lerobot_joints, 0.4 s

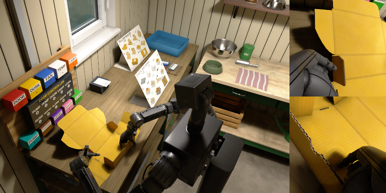R joints 48 36 -72 108 50 -69 45, 433 -49 26, -34 6 -94, 85 43 -29, 54, tips 16 -7 102, 13 82 105, 5 37 62, -9 34 55, -18 33 50. L joints 19 36 -16 100 68 -67 50, 522 161 106, -16 -82 -55, -93 -7 37, 55, tips 13 7 104, 12 -85 105, 5 -37 63, -9 -34 56, -18 -33 50. Torso joints 795. Base. Camera -116 712 1210, 39 -66 -64, -83 -55 6
{"right_j1.pos": 48.4, "right_j2.pos": 36.2, "right_j3.pos": -72.2, "right_j4.pos": 107.8, "right_j5.pos": 50.5, "right_j6.pos": -69.3, "right_j7.pos": 45.4, "right_grip.pos": 67, "right_thumb_x.pos": 15.6, "right_thumb_y.pos": -7.2, "right_thumb_z.pos": 102.4, "right_index_x.pos": 12.9, "right_index_y.pos": 82.3, "right_index_z.pos": 105.2, "right_middle_x.pos": 4.9, "right_middle_y.pos": 37.0, "right_middle_z.pos": 62.4, "right_ring_x.pos": -8.7, "right_ring_y.pos": 33.9, "right_ring_z.pos": 55.3, "right_little_x.pos": -18.1, "right_little_y.pos": 33.2, "right_little_z.pos": 50.2, "left_j1.pos": 19.2, "left_j2.pos": 35.7, "left_j3.pos": -16.0, "left_j4.pos": 100.1, "left_j5.pos": 68.4, "left_j6.pos": -66.9, "left_j7.pos": 50.4, "left_grip.pos": 68, "left_thumb_x.pos": 12.8, "left_thumb_y.pos": 6.6, "left_thumb_z.pos": 104.3, "left_index_x.pos": 12.5, "left_index_y.pos": -84.8, "left_index_z.pos": 105.2, "left_middle_x.pos": 5.1, "left_middle_y.pos": -36.6, "left_middle_z.pos": 62.6, "left_ring_x.pos": -8.5, "left_ring_y.pos": -33.8, "left_ring_z.pos": 55.9, "left_little_x.pos": -17.7, "left_little_y.pos": -32.6, "left_little_z.pos": 50.3, "t1.pos": 795.2, "forward.pos": 0.0, "left.pos": 0.0, "turn_left.pos": 0.0}

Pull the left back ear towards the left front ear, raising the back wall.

{"right_j1.pos": 48.3, "right_j2.pos": 35.8, "right_j3.pos": -72.6, "right_j4.pos": 106.7, "right_j5.pos": 51.4, "right_j6.pos": -69.6, "right_j7.pos": 44.8, "right_grip.pos": 62, "right_thumb_x.pos": 14.9, "right_thumb_y.pos": -6.9, "right_thumb_z.pos": 102.4, "right_index_x.pos": 12.8, "right_index_y.pos": 75.3, "right_index_z.pos": 106.4, "right_middle_x.pos": 4.9, "right_middle_y.pos": 37.0, "right_middle_z.pos": 62.6, "right_ring_x.pos": -8.8, "right_ring_y.pos": 33.9, "right_ring_z.pos": 55.3, "right_little_x.pos": -17.8, "right_little_y.pos": 33.5, "right_little_z.pos": 49.4, "left_j1.pos": 16.1, "left_j2.pos": 27.2, "left_j3.pos": -11.4, "left_j4.pos": 91.0, "left_j5.pos": 75.1, "left_j6.pos": -53.8, "left_j7.pos": 40.6, "left_grip.pos": 67, "left_thumb_x.pos": 12.9, "left_thumb_y.pos": 6.9, "left_thumb_z.pos": 104.6, "left_index_x.pos": 12.8, "left_index_y.pos": -85.5, "left_index_z.pos": 105.0, "left_middle_x.pos": 5.1, "left_middle_y.pos": -37.3, "left_middle_z.pos": 62.6, "left_ring_x.pos": -8.6, "left_ring_y.pos": -33.1, "left_ring_z.pos": 55.8, "left_little_x.pos": -17.4, "left_little_y.pos": -32.6, "left_little_z.pos": 50.3, "t1.pos": 794.8, "forward.pos": 0.0, "left.pos": 0.0, "turn_left.pos": 0.0}
